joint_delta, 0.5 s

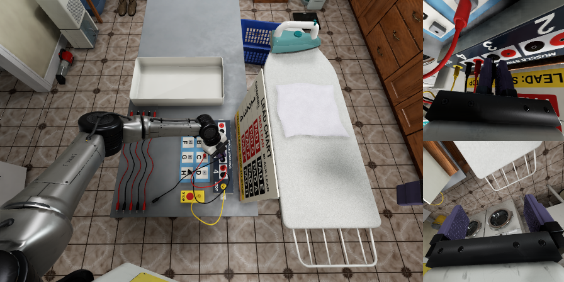R joints -13 116 11 131 108 -71 43, 355 -376 477, 0 0 -100, 0 -100 0, 94. L joints 53 25 -92 78 87 -54 -71, 451 50 75, -21 -41 -89, 89 -46 0, 10. Torso joints 627. Head 17 69. Camera 213 16 850, 34 11 -93, 30 -96 0

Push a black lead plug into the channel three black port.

R501500500500500499500500 L484487502466501509476490 E501500
